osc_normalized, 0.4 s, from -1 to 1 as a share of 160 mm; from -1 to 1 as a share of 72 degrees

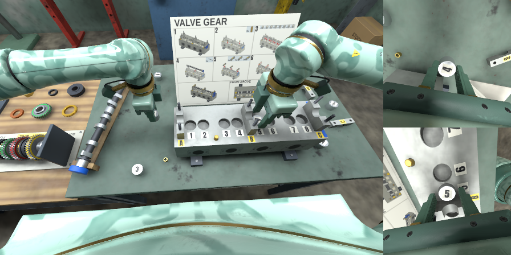R 382 -220 137, -2 0 -100, -100 0 2, 46. L 446 108 93, 1 0 -100, 100 0 1, 34. Base. Head -3 61. Camera 146 -4 520, 48 -3 -87, -6 -100 0

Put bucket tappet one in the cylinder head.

[-0.068, -0.399, 0.328, 0.001, -0.003, 0.000, 0.09, -0.052, -0.182, 0.574, 0.000, 0.000, 0.000, 1.00, 0.000, 0.000, 0.000, 0.000, 0.000]
